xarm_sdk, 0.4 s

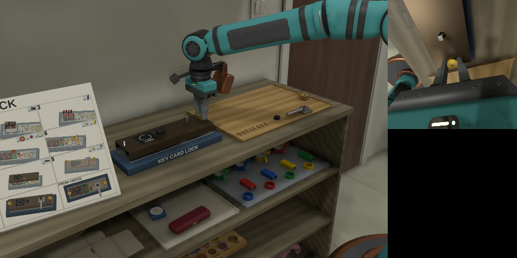R 715 108 81, 0 0 -100, 94 -35 0, 23. Base. Camera 32 1051 592, 54 -72 -43, -81 -59 -4
arm.set_servo_cartesian([715.4, 107.6, 81.2, -179.9, -0.1, 69.4])
arm.set_gripper_position(179)
base.move(0.0, 0.0, 0.0)

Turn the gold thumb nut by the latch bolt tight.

arm.set_servo_cartesian([714.6, 107.9, 81.0, -179.9, -0.1, 25.2])
arm.set_gripper_position(101)
base.move(0.0, -0.2, 0.0)
